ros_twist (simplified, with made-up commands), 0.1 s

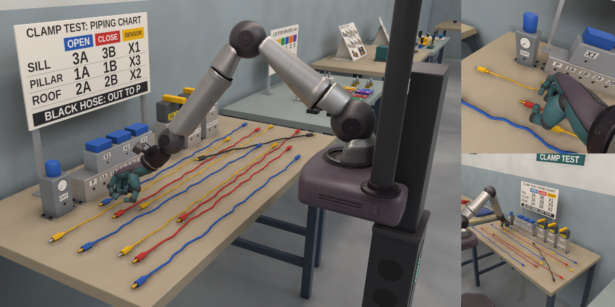R 632 280 36, 0 42 -91, 100 -1 0, 12, tips 18 28 106, 18 66 108, 6 44 74, -10 40 66, -21 39 60. Base. Camera -234 1180 671, 46 -81 -37, -87 -50 2

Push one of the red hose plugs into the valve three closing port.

twist: {linear: {x: -0.001, y: 0.005, z: -0.020}, angular: {x: 0.00, y: 0.00, z: 0.00}}
gripper: {position: 0.012}
thumb: {thumb_x: 0.000, thumb_y: 0.000, thumb_z: 0.000}
index: {index_x: 0.000, index_y: 0.000, index_z: 0.000}
middle: {middle_x: 0.000, middle_y: 0.000, middle_z: 0.000}
ring: {ring_x: 0.000, ring_y: 0.000, ring_z: 0.000}
little: {little_x: 0.000, little_y: 0.000, little_z: 0.000}
cmd_vel: {linear: {x: 0.000, y: 0.000}, angular: {z: 0.00}}
